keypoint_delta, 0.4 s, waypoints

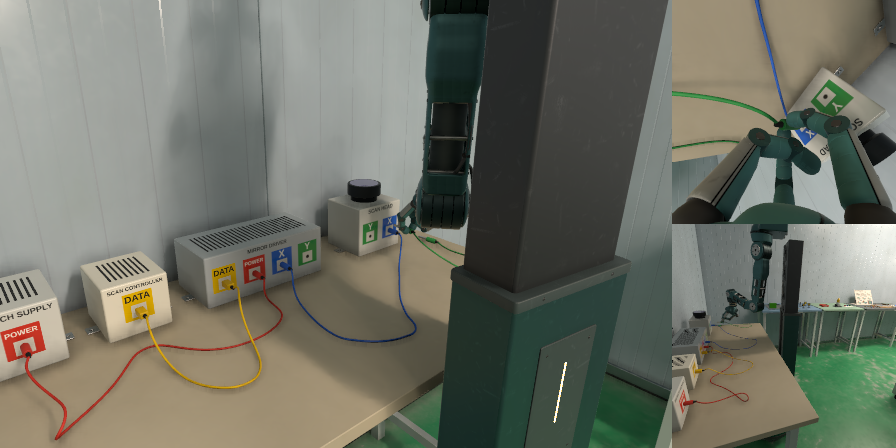R 188 418 1129, -35 82 45, -55 -57 61, 21, tips 0 29 105, 11 6 149, -13 7 150. Base. Camera 1324, 0 33 94, 100 0 0

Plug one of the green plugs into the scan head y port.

R482515508491495499508513483t500500501i482489487m514492491 B500500500
